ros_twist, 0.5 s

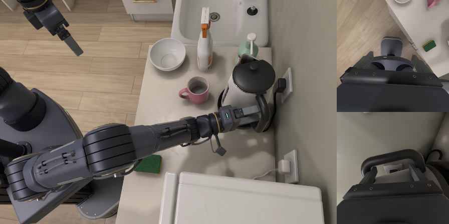R 698 -454 145, 90 -44 0, 2 5 -100, 92. L 378 1 368, 0 0 -100, 0 -100 0, 110. Camera 392 -547 840, 12 37 -92, 79 -60 -14

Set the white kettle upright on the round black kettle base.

right_twist: {linear: {x: 0.000, y: 0.000, z: 0.000}, angular: {x: 0.00, y: 0.00, z: 0.00}}
right_gripper: {position: 0.110}
left_twist: {linear: {x: 0.000, y: 0.000, z: 0.000}, angular: {x: 0.00, y: 0.00, z: 0.00}}
left_gripper: {position: 0.110}
